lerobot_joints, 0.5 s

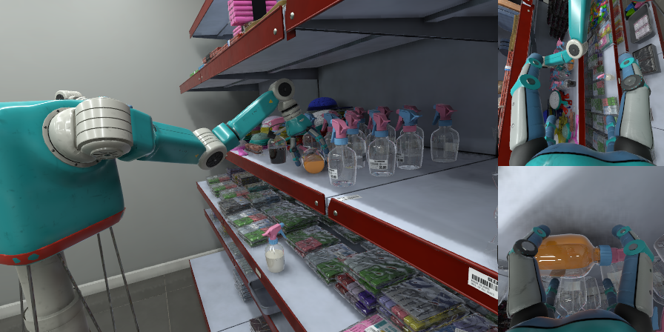R joints 69 10 58 73 -54 -102 -21, 553 -541 420, 16 -33 -93, 84 -45 30, 114, tips 0 -63 124, 63 0 124, 0 64 124, -64 0 124. L joints 48 23 0 126 -87 90 -122, 349 68 594, 3 -93 -36, -90 14 -42, 126, tips 0 73 123, 73 0 123, 0 -73 123, -73 0 123. Torso joints 628. Camera -343 -773 599, 87 44 -22, 43 -90 -11
{"right_j1.pos": 69.0, "right_j2.pos": 10.0, "right_j3.pos": 57.9, "right_j4.pos": 72.6, "right_j5.pos": -53.7, "right_j6.pos": -102.0, "right_j7.pos": -21.1, "right_grip.pos": 90, "right_thumb_x.pos": 0.0, "right_thumb_y.pos": -63.1, "right_thumb_z.pos": 123.7, "right_index_x.pos": 63.4, "right_index_y.pos": 0.0, "right_index_z.pos": 123.7, "right_middle_x.pos": 0.0, "right_middle_y.pos": 63.8, "right_middle_z.pos": 124.0, "right_ring_x.pos": -63.9, "right_ring_y.pos": 0.0, "right_ring_z.pos": 124.1, "left_j1.pos": 48.5, "left_j2.pos": 23.1, "left_j3.pos": 0.0, "left_j4.pos": 126.5, "left_j5.pos": -87.1, "left_j6.pos": 90.5, "left_j7.pos": -121.6, "left_grip.pos": 100, "left_thumb_x.pos": 0.0, "left_thumb_y.pos": 72.7, "left_thumb_z.pos": 123.1, "left_index_x.pos": 72.8, "left_index_y.pos": 0.0, "left_index_z.pos": 123.1, "left_middle_x.pos": 0.0, "left_middle_y.pos": -72.8, "left_middle_z.pos": 123.1, "left_ring_x.pos": -72.8, "left_ring_y.pos": 0.0, "left_ring_z.pos": 123.1, "t1.pos": 628.4}

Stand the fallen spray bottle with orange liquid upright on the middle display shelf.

{"right_j1.pos": 69.3, "right_j2.pos": 11.2, "right_j3.pos": 59.0, "right_j4.pos": 69.5, "right_j5.pos": -52.8, "right_j6.pos": -101.3, "right_j7.pos": -19.8, "right_grip.pos": 79, "right_thumb_x.pos": 0.0, "right_thumb_y.pos": -57.9, "right_thumb_z.pos": 124.4, "right_index_x.pos": 55.7, "right_index_y.pos": 0.0, "right_index_z.pos": 124.6, "right_middle_x.pos": 0.0, "right_middle_y.pos": 56.7, "right_middle_z.pos": 124.9, "right_ring_x.pos": -56.8, "right_ring_y.pos": 0.0, "right_ring_z.pos": 125.1, "left_j1.pos": 48.5, "left_j2.pos": 23.1, "left_j3.pos": 0.0, "left_j4.pos": 126.5, "left_j5.pos": -87.1, "left_j6.pos": 90.5, "left_j7.pos": -121.6, "left_grip.pos": 100, "left_thumb_x.pos": 0.0, "left_thumb_y.pos": 72.7, "left_thumb_z.pos": 123.1, "left_index_x.pos": 72.8, "left_index_y.pos": 0.0, "left_index_z.pos": 123.1, "left_middle_x.pos": 0.0, "left_middle_y.pos": -72.8, "left_middle_z.pos": 123.1, "left_ring_x.pos": -72.8, "left_ring_y.pos": 0.0, "left_ring_z.pos": 123.1, "t1.pos": 628.4}
